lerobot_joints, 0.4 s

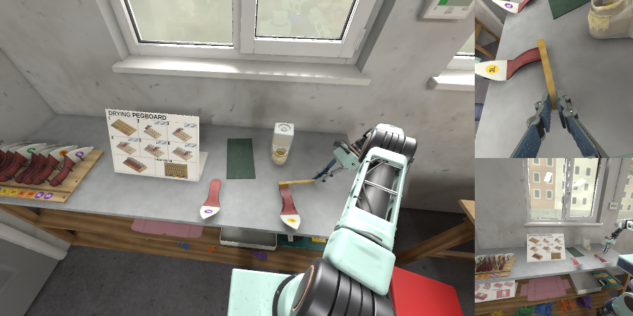R joints 28 81 -4 44 27 90 46, 536 -167 41, -26 60 -76, 97 15 -21, 13. Torso joints 408. Base. Head 6 49. Camera -1 143 761, 65 7 -75, 10 -99 0
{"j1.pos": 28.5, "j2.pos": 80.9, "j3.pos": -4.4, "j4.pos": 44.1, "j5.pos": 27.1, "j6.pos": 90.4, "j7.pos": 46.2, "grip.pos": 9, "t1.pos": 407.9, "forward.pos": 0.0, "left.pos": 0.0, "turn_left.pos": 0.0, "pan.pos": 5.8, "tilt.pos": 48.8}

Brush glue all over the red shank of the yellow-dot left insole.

{"j1.pos": 29.2, "j2.pos": 75.8, "j3.pos": -4.5, "j4.pos": 53.4, "j5.pos": 26.9, "j6.pos": 86.5, "j7.pos": 43.1, "grip.pos": 7, "t1.pos": 407.9, "forward.pos": 0.0, "left.pos": 0.1, "turn_left.pos": 0.0, "pan.pos": 5.6, "tilt.pos": 48.7}
